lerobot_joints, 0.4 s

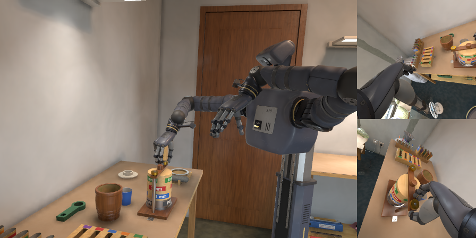R joints 85 64 -97 121 59 -51 41, 486 -204 189, 0 0 -100, 89 45 0, 39, tips 15 20 124, 24 73 125, 6 73 125, -10 41 62, -22 39 56. L joints 115 50 -88 136 80 -91 85, 400 143 382, 0 0 -100, -100 0 0, 96, tips 15 12 123, 21 -106 124, 4 -106 125, -13 -107 122, -28 -104 102. Torso joints 747. Base. Camera 914 846 528, -42 -90 -12, -91 42 4
{"right_j1.pos": 84.7, "right_j2.pos": 63.5, "right_j3.pos": -97.3, "right_j4.pos": 120.7, "right_j5.pos": 58.7, "right_j6.pos": -51.1, "right_j7.pos": 41.3, "right_grip.pos": 40, "right_thumb_x.pos": 14.8, "right_thumb_y.pos": 19.6, "right_thumb_z.pos": 124.3, "right_index_x.pos": 23.8, "right_index_y.pos": 73.1, "right_index_z.pos": 125.2, "right_middle_x.pos": 6.3, "right_middle_y.pos": 73.3, "right_middle_z.pos": 125.1, "right_ring_x.pos": -9.8, "right_ring_y.pos": 40.9, "right_ring_z.pos": 61.5, "right_little_x.pos": -21.8, "right_little_y.pos": 39.4, "right_little_z.pos": 55.6, "left_j1.pos": 115.4, "left_j2.pos": 50.3, "left_j3.pos": -88.0, "left_j4.pos": 135.6, "left_j5.pos": 80.5, "left_j6.pos": -90.5, "left_j7.pos": 85.3, "left_grip.pos": 100, "left_thumb_x.pos": 15.1, "left_thumb_y.pos": 12.0, "left_thumb_z.pos": 123.1, "left_index_x.pos": 21.1, "left_index_y.pos": -105.7, "left_index_z.pos": 124.2, "left_middle_x.pos": 4.0, "left_middle_y.pos": -106.2, "left_middle_z.pos": 125.3, "left_ring_x.pos": -12.5, "left_ring_y.pos": -106.9, "left_ring_z.pos": 121.6, "left_little_x.pos": -28.1, "left_little_y.pos": -104.4, "left_little_z.pos": 102.2, "t1.pos": 747.1, "forward.pos": 0.0, "left.pos": 0.0, "turn_left.pos": 0.0}

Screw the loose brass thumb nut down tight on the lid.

{"right_j1.pos": 86.0, "right_j2.pos": 62.9, "right_j3.pos": -97.6, "right_j4.pos": 109.1, "right_j5.pos": 96.1, "right_j6.pos": -44.9, "right_j7.pos": -18.7, "right_grip.pos": 40, "right_thumb_x.pos": 14.9, "right_thumb_y.pos": 19.4, "right_thumb_z.pos": 124.3, "right_index_x.pos": 23.7, "right_index_y.pos": 73.8, "right_index_z.pos": 125.3, "right_middle_x.pos": 6.3, "right_middle_y.pos": 73.4, "right_middle_z.pos": 125.0, "right_ring_x.pos": -9.8, "right_ring_y.pos": 40.1, "right_ring_z.pos": 65.5, "right_little_x.pos": -21.4, "right_little_y.pos": 40.3, "right_little_z.pos": 58.0, "left_j1.pos": 115.4, "left_j2.pos": 50.2, "left_j3.pos": -88.0, "left_j4.pos": 135.5, "left_j5.pos": 80.5, "left_j6.pos": -90.5, "left_j7.pos": 85.2, "left_grip.pos": 100, "left_thumb_x.pos": 15.1, "left_thumb_y.pos": 12.0, "left_thumb_z.pos": 123.1, "left_index_x.pos": 21.1, "left_index_y.pos": -105.7, "left_index_z.pos": 124.2, "left_middle_x.pos": 4.0, "left_middle_y.pos": -106.2, "left_middle_z.pos": 125.3, "left_ring_x.pos": -12.5, "left_ring_y.pos": -106.9, "left_ring_z.pos": 121.6, "left_little_x.pos": -28.1, "left_little_y.pos": -104.4, "left_little_z.pos": 102.2, "t1.pos": 746.9, "forward.pos": 0.0, "left.pos": 0.0, "turn_left.pos": 0.0}
